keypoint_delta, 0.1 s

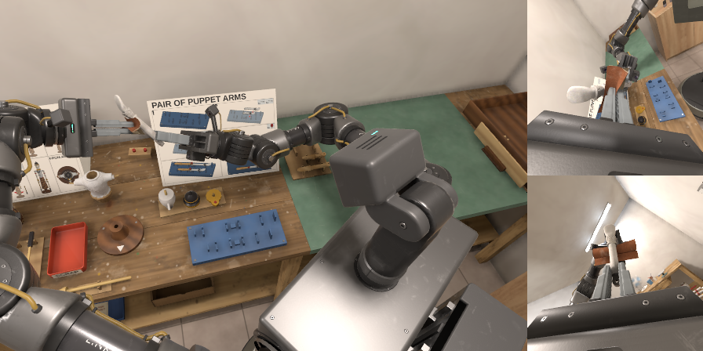R -203 594 551, -81 -50 -31, -58 57 58, 14. L -261 553 534, 81 39 43, 2 72 -70, 2. Base. Camera 1047, 4 80 60, 100 -5 0

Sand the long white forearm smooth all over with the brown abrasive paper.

R500500500492508507508492492 L497504504499504497499497504 B500500500
